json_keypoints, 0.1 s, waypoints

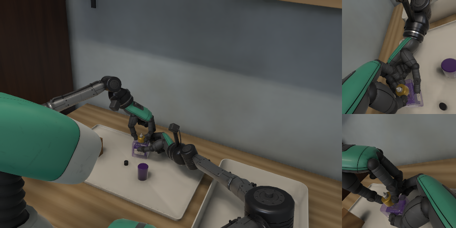R 677 -71 53, 1 91 -41, 100 -1 0, 34, tips 15 20 124, 24 69 125, 6 70 125, -10 43 56, -22 42 51. L 676 -62 85, 0 0 -100, -31 95 0, 18, tips 15 -30 124, 24 -63 126, 5 -62 124, -10 -43 56, -22 -42 51. Base. Camera -111 -278 638, 87 13 -48, 19 -98 9
{"right": {"points": [675.8, -179.8, 102.6, 650.3, -70.2, 52.9, 704.4, -71.0, 52.8], "thumb": [14.6, 20.4, 124.3], "index": [24.1, 69.4, 125.3], "middle": [6.0, 69.6, 125.3], "ring": [-10.0, 43.2, 55.9], "little": [-22.1, 41.8, 51.1]}, "left": {"points": [676.5, -62.5, 205.2, 670.5, -44.4, 85.2, 682.2, -80.3, 85.1], "thumb": [14.9, -29.8, 123.8], "index": [24.3, -63.3, 125.8], "middle": [5.5, -61.7, 124.3], "ring": [-9.8, -42.9, 55.6], "little": [-22.0, -41.7, 50.7]}, "base": [0.0, 0.0, 0.000]}

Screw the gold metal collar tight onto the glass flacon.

{"right": {"points": [676.1, -179.8, 102.4, 658.6, -70.6, 51.8, 698.2, -71.6, 51.6], "thumb": [14.0, 47.5, 116.4], "index": [22.5, 56.5, 122.5], "middle": [5.1, 57.8, 121.7], "ring": [-10.2, 42.5, 56.4], "little": [-21.8, 41.9, 51.1]}, "left": {"points": [677.1, -62.3, 204.0, 671.9, -43.7, 84.0, 681.4, -81.5, 84.0], "thumb": [14.9, -28.1, 123.9], "index": [24.3, -64.3, 125.8], "middle": [5.4, -62.6, 124.3], "ring": [-10.0, -41.6, 56.8], "little": [-21.6, -41.7, 50.7]}, "base": [0.0, -0.1, -0.001]}
